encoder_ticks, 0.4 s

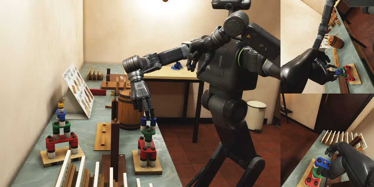R joints 75 -2 -68 55 91 -65 -20, 503 162 228, -22 13 -97, 30 95 6, 49, tips 15 15 125, 24 79 125, 6 79 125, -10 40 66, -21 39 59. L joints 77 74 -44 118 121 -77 -49, 358 241 421, 34 -11 -93, 3 99 -11, 35, tips 15 -22 124, 24 -72 126, 6 -72 125, -10 -40 66, -21 -39 60. Torso joints 389. Base. Camera 948 1042 602, -40 -87 -28, -91 40 5
2896,2029,1275,2679,3083,1306,1819,49,15,15,125,24,79,125,6,79,125,-10,40,66,-21,39,59,2924,2893,1542,3388,3425,1173,1490,35,15,-22,124,24,-72,126,6,-72,125,-10,-40,66,-21,-39,60,389,0,0,2048

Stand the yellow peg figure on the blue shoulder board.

2917,2135,1298,2781,3120,1279,1841,50,15,14,125,24,79,125,6,79,125,-10,40,66,-21,38,59,2926,2890,1542,3388,3423,1172,1494,35,15,-22,124,24,-72,126,6,-72,125,-10,-40,65,-21,-40,59,389,0,0,2048
